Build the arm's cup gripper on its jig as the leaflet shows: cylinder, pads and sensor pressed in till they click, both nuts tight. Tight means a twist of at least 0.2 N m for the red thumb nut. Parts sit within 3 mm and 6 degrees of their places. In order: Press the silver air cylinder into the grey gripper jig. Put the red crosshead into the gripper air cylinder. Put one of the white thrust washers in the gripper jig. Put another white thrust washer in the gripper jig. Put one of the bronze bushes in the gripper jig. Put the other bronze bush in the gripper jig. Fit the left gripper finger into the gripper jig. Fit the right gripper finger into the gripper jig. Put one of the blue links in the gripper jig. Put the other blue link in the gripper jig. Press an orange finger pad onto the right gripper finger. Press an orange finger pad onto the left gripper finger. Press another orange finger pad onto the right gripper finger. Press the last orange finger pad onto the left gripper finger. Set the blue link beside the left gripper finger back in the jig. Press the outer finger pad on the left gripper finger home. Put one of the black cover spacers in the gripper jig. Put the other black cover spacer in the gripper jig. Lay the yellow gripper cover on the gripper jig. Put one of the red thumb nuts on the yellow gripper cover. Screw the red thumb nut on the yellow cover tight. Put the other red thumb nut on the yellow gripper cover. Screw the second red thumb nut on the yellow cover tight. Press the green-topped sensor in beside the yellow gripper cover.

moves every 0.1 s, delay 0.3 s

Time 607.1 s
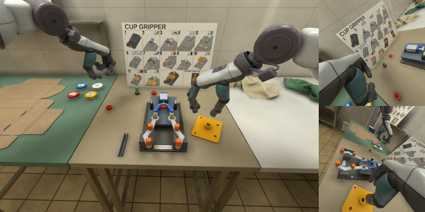C536 R539578350500600500413501549037t522529653i534587655m509587654e653525271 L441568392499600500448499415007t524462633i526422636m508446593e355505282

R503502500
R501502499500499500500
hold
R500500500
hold
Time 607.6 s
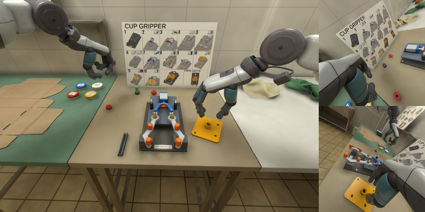C536 R544581350500600499407500537036t522530653i534587655m509587654e654528269 L441568392499600500448499415007t524462633i526422636m508446593e355505282

R499504499
R498511496
R498516494499501499500
R499519494
R499518495
R499515498
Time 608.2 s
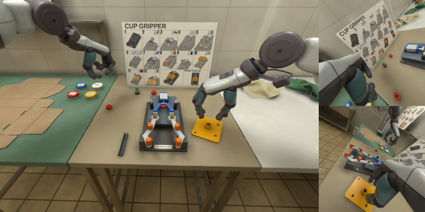C536 R544583349500600500407500536036t522530653i534587655m509587654e655529269 L441568392499600500448499415007t524462633i526422636m508446593e355505282

R500509499
hold
R500501500
Rt500501500i500496499m500499500
Rt500504500i500493499m500496500
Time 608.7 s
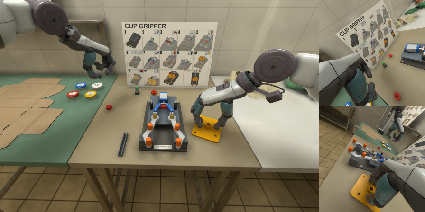C536 R544591347501600499407501537036t522530653i534587655m509587654e655532268 L441568392499600499448499415007t524462633i526422636m508446593e355505282

Ri500494500
R500500500i500496500m500496500
Rt499503500i500496500m500496500
Rt499503500i500495500m500496500
Rt500503500i500495500m500496500
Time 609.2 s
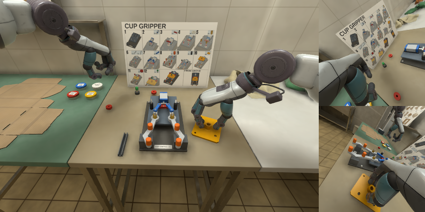C536 R544591347501600499407501537029t522533653i534581655m509583654e655532268 L441568392499600500448499415007t524462633i526422636m508446593e355505282

Rt500504500i499495500m500496500
Rt500504500i499495500m500496500
Rt500499500i499500500m500496500
Rm500496500
Rm500495500
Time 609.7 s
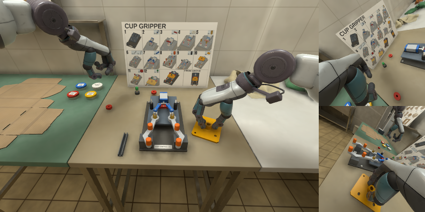C536 R544591347501600499407501537019t521537653i534574655m509577654e655532268 L441568392499600500448499415007t524462633i526422636m508446593e355505282

Rt501508499i500495499m499498499
Rt502518495i499490497m499495497
Rm499495497
Rt502519495i499491497m500493497
Rt502520494i498490496m500492496
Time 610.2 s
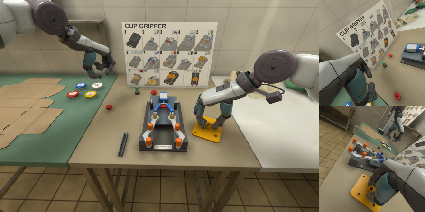C536 R544591347501600499407501537016t521537653i533573655m509573654e655532268 L441568392499600499448499415007t524462633i526422636m508446593e355505282

Rt502521494i498489496
Rm499491496
R500499500t502522493i498488496
R500497500t502523493e500494499
R500493500e499492500
R499489500t502524492i497487496m499490496e499496501
R500488499t502525491i497486495m499489495e500499500
R500481501t502526490i497484494m500488494e500492499
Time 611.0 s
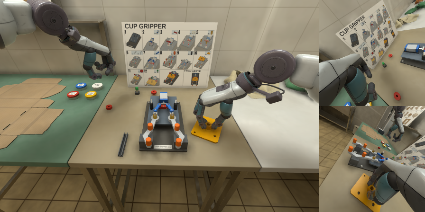C536 R544592347501600499407501537012t522540653i534572654m509573654e655532268 L441568392499600499448499415007t524462633i526422636m508446593e355505282

R500474500500501500500e499491500
R498463500500502500500e498487501
R494457501500505500500t501525491e496484503
R482460505500514500500e492477508
R471474506500523500500
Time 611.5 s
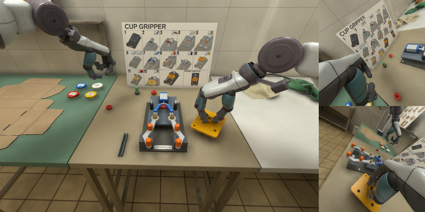C536 R543583347501600499407501538011t523541653i535572655m509573654e655528268 L441568392499600500448499415007t524462633i526422636m508446593e355505282

R464487507500527499500
R463496508500529499500
R462499508501530500500e472477529
R462499508501531500500e468474531
R462500508501531500500e462477535
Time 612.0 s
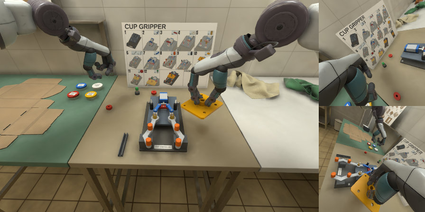C536 R533567350501600498423502564011t523541653i535572655m509573654e649518274 L441568392499600499448499415007t524462633i526422636m508446593e355505282

R463500508501530500500e456477536
R464501508501529499500e452478536
R468502507501526499500e452481532
R478508505501517499500e466492523
R489513502501508499500e482499513
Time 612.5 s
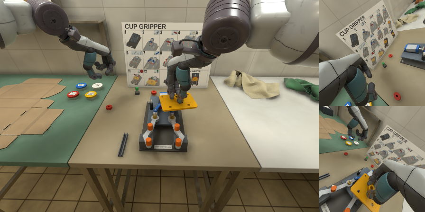C536 R513566354500600497469503595011t523541653i535572655m509573654e631505291 L441568392499600499448499415007t524462633i526422636m508446593e355505282

R498510501501503500500t500525491m499488495
R500503500
hold
hold
hold
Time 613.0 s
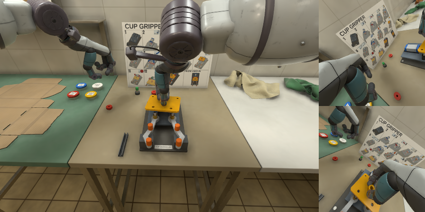C536 R504570356501600498496502600011t523541653i535572655m509573654e616501302 L441568392499600499448499415007t524462633i526422636m508446593e355505282

R500499500500499500500
R501499499501495500500
R501499498502491501500
R501499498502490502500
R502499498502491502500
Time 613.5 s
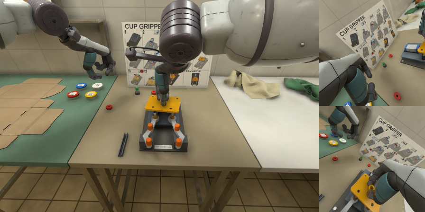C536 R503570356501600499496501600011t523541653i535572655m509573654e616501302 L441568392499600499448499415007t524462633i526422636m508446593e355505282

R501500499501494501500
hold
hold
hold
R500502500t499525491i496484494m499489495
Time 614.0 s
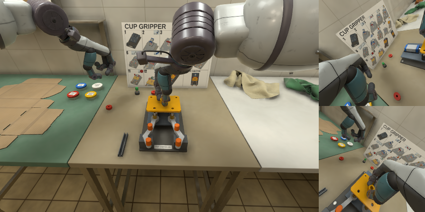C536 R504570356499600502480498598011t523541653i535572655m509573654e622505299 L441568392499600500448499415007t524462633i526422636m508446593e355505282

R500504500
R500506500
R500505500e501501500
Re501498499
R500500500
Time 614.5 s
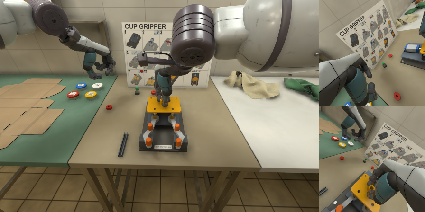C536 R504571356499600502480498598011t522541653i534572655m509573654e622505299 L441568392499600500448499415007t524462633i526422636m508446593e355505282

hold
hold
R500503500
R500506500
R500507500
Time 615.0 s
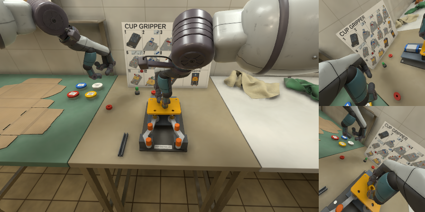C536 R504573356499600502480498598011t522541653i534572655m509573654e622505299 L441568392499600500448499415007t524462633i526422636m508446593e355505282

R500505500
Ri496483493
hold
R500500500
hold
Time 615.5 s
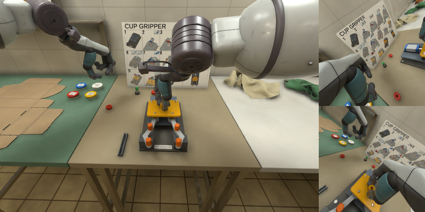C536 R504575356499600502480498598011t522541653i534572655m509573654e622507300 L441568392499600499448499415007t524462633i526422636m508446593e355505282

Rt500519494i498487495m500492496
Rt500507498i499496499m500497499
Rt500499500i500501500m500501500
hold
Ri500501500m500501500
Rt500500499m500501500
Rt500498500i499503500m500503500
Rt500494500i500509500m500508500
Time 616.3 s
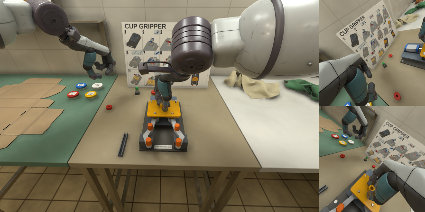C536 R504575356499600502480498598016t522538653i534574655m509575654e622507300 L441568392499600499448499415007t524462633i526422636m508446593e355505282

Rt500492500i500512499m500510499
Rt500495500i500508499m500506500
Rt500499500i500502500
hold
hold
hold
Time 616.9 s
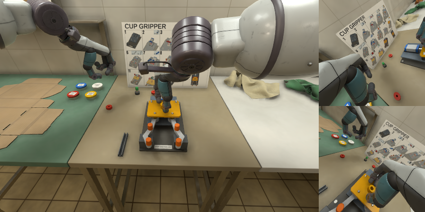C536 R504575356499600502480498598033t521531653i534585655m509584654e622507300 L441568392499600499448499415007t524462633i526422636m508446593e355505282

R500491501t500498500i500502500m500502500
R499483505500498500500t500497500i500503500m500503500
R497481520500491500500e500494498
R494486538500485500500e496500503
R492492552499480500500e490508510
R490499559499477500500e484514516
R490501562500477500500e480517519
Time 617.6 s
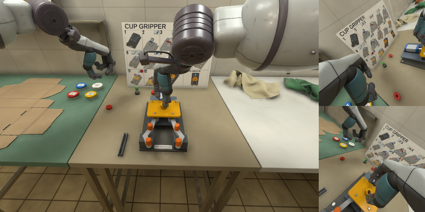C536 R503570360499600502475498597037t521529653i534587655m509587654e622505299 L441568392499600500448499415007t524462633i526422636m508446593e355505282

R490500562501477500500e475521522
R490501561501476500500e469526525
R490506558500477500500e464527525
R493522544500484500500
R495535527501490500500
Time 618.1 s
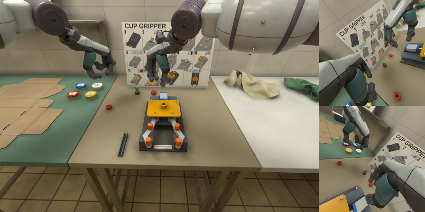C536 R498568389500600499438501579038t521529653i534587655m509587654e612512308 L441568392499600499448499415007t524462633i526422636m508446593e355505282

R498535512
R500523503
R501511500e503504499
Re502500499
hold
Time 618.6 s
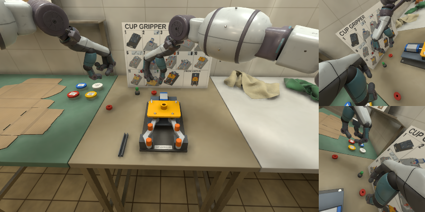C537 R495580409500600498420501559038t521529653i534587655m509587654e598527317 L441568392499600499448499415007t524462633i526422636m508446593e355505282

hold
R498508497
R496514495
R496519494
R496519495e501505500
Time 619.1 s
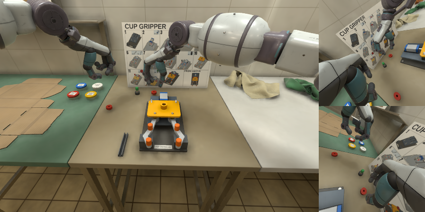C536 R495583409500600499420501560038t521529653i534587655m509587654e599528318 L441568392499600500448499415007t524462633i526422636m508446593e355505282

R498518497e501505500
R499512499e499504501
R500507500
hold
R500501499
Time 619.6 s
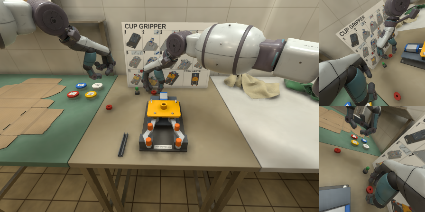C536 R493591407500600499420501560038t521529653i534587655m509587654e599531318 L441568392499600500448499415007t524462633i526422636m508446593e355505282

Rt500501501i500498500m500498500
Rt500504501i500494500m500495500
Rt500505500
Rt500506500i500494500m500495500
Rt500505500i500494500m500495500
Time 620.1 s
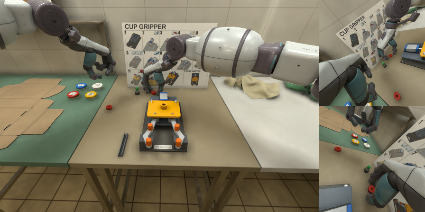C536 R493594407500600499420501560037t521529653i534587655m509587654e599532318 L441568392499600499448499415007t524462633i526422636m508446593e355505282

Rt500504500i500494500m500495500
Rt500505500i500494500m500495500
Rt500505500i500494500m501495500
Rt500500499i500499500m501495500
Rt500506498i499497499m500498499
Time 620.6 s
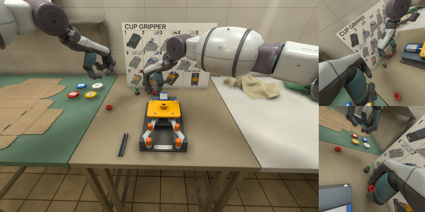C536 R493594407500600499420501560021t521536654i534577655m509579654e599532318 L441568392499600500448499415007t524462633i526422636m508446593e355505282

Rt501512497i499495498m499497498
Rt501513497i499495498
Rm500496498
Ri499495498
Ri499494498
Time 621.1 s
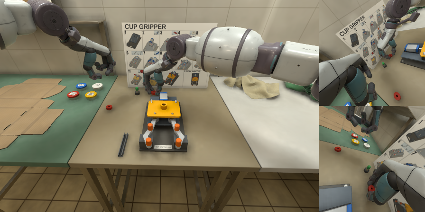C536 R493594407500600499420501560017t521537653i534574655m509576655e599532318 L441568392499600500448499415007t524462633i526422636m508446593e355505282

hold
Rt502511497
Rm499495498
R500497500t502512497
R500494500
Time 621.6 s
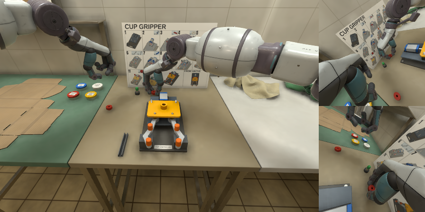C536 R493594407500600499420501560016t521539653i534574655m509576654e599532318 L441568392499600499448499415007t524462633i526422636m508446593e355505282

R500490500m500494498
R500487500i498493498
R500482500t502512497
R500477499
R501466497500501500500t502513496m500494497e502480497
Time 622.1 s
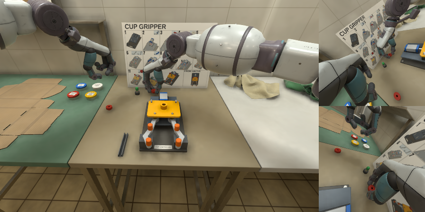C536 R493591407500600499420501560016t521539653i534574655m509576654e599531318 L441568392499600499448499415007t524462633i526422636m508446593e355505282

R503457493500503500500e506474494
R510460480500511500500t501514496e519468486
R518472465500518500500
R524484456500523500500
R526495452499525500500
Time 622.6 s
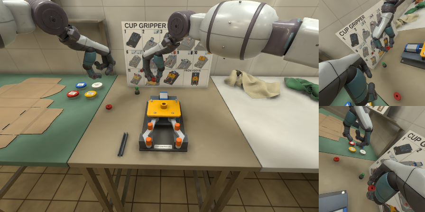C536 R494573404500600499422500563016t522539653i534575655m509576654e601522316 L441567391499600499448499415007t524462633i526422636m508446593e355505282

R525500451499526500500e532479473
R525502451499526500500e526480475
R524501453499525499500e521482478
R522502457499522499500e516489483
R515507471499515499500e508495491
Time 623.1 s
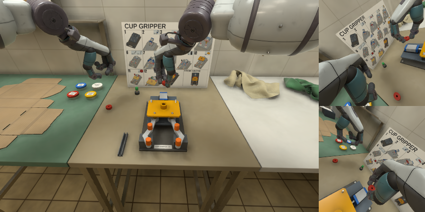C536 R507568380499600500458500591016t521539653i534575655m509576654e619508302 L441568392499600499448499415007t524462633i526422636m508446593e355505282

R508513486499508499500
R502511496
hold
R499500501499500499500
R500500500
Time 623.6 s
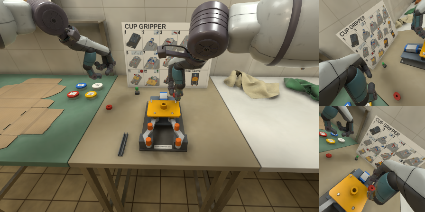C536 R515571364500600500485500599016t521539653i534575655m509576654e627504295 L441568392499600500448499415007t524462633i526422636m508446593e355505282

hold
R500502499500500501500
R500504499501500502500
R500506499501500502500
R500506499
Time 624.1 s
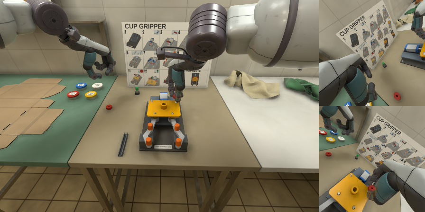C536 R515572364500600500486501599016t521539653i534575655m509576654e627504295 L441568392499600500448499415007t524462633i526422636m508446593e355505282

R501504500
hold
hold
hold
R500502500t502519495i498490497m499491497
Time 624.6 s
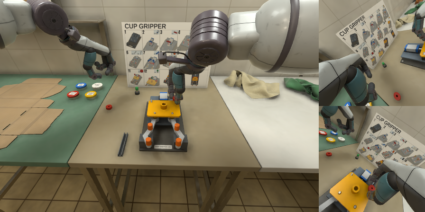C536 R515574364498600500486499599016t521539653i534575655m509576654e628506295 L441568392499600499448499415007t524462633i526422636m508446593e355505282

R500504500t503520494i498489496m499491496
Rm500490496
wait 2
R499501500499510499500
R499501500498522498500e477487514
R498501501498535498500
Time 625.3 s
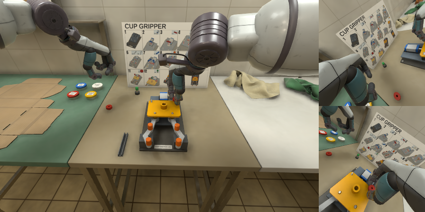C536 R515575364498600500486499599015t522539653i534574654m509576654e628507295 L441568392499600500448499415007t524462633i526422636m508446593e355505282

R499501500499544499500e457483524
R499501501500548499500
R499501501500549498500e449490526
R499501501499550498500e449493524
R499501501499550498500e449488519
